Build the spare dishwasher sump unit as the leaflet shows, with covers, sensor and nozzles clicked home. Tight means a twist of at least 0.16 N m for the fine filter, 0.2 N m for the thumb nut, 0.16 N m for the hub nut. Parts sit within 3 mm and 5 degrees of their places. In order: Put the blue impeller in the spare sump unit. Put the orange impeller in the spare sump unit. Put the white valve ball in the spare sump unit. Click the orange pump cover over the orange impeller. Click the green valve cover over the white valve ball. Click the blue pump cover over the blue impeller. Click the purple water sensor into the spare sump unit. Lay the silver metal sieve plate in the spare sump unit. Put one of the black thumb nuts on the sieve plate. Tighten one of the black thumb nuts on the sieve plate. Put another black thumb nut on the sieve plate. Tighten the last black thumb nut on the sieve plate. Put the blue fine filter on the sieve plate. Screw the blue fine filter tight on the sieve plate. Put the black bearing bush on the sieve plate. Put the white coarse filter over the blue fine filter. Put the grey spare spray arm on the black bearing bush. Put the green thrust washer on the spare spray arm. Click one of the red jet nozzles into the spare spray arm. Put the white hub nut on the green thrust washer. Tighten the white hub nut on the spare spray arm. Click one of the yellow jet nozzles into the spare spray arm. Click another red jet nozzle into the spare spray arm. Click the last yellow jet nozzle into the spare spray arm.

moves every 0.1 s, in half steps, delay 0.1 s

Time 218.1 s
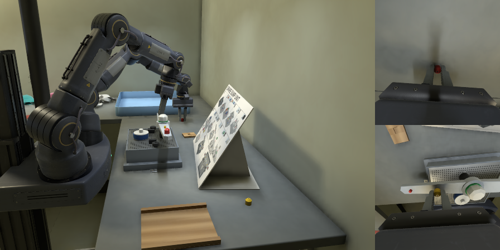C517 R473574527476597497517501401017e441490471 L494608622500600500401500483017e432514591

R499526494
R499528494
R499530494
hold
hold
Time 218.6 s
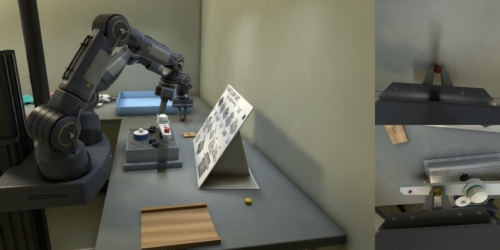C517 R473575527476597497517501401017e441491471 L494608622500600500401500483017e432514591

R499504494
R499488494
R499480494
R496480495
R497486498
